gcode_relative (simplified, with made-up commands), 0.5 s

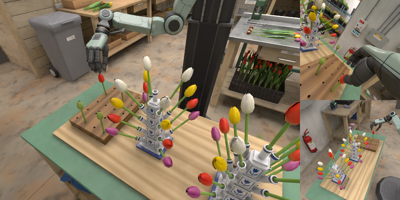R 482 -407 1026, 32 10 -94, 93 15 33, 42, tips 19 26 149, 31 87 150, 8 87 150, -13 49 79. Camera 1029 113 1431, -68 -32 -66, -41 91 -2

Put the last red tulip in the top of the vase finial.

G91 G1 X-4.7 Y-13.0 Z-7.0 A0.3 B-1.0 C0.1 S41.6
